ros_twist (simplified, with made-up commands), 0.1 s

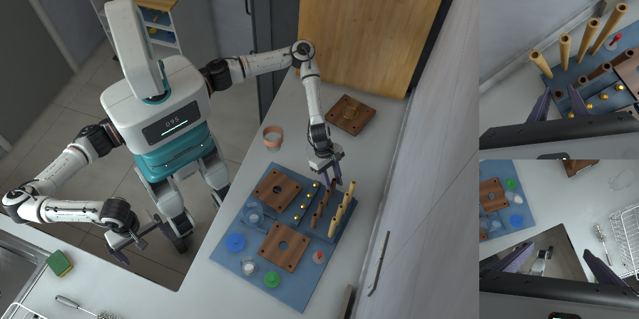R 429 -272 1095, 0 0 -100, 0 -100 0, 128. L 518 424 863, 42 3 -91, 6 -100 0, 42. Base. Camera 981 -167 2198, -49 23 -84, 55 83 -10

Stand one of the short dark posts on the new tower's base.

right_twist: {linear: {x: 0.000, y: 0.000, z: 0.000}, angular: {x: 0.00, y: 0.00, z: 0.00}}
right_gripper: {position: 0.128}
left_twist: {linear: {x: -0.002, y: -0.002, z: 0.004}, angular: {x: 0.00, y: 0.00, z: 0.00}}
left_gripper: {position: 0.002}
cmd_vel: {linear: {x: 0.000, y: 0.000}, angular: {z: 0.00}}
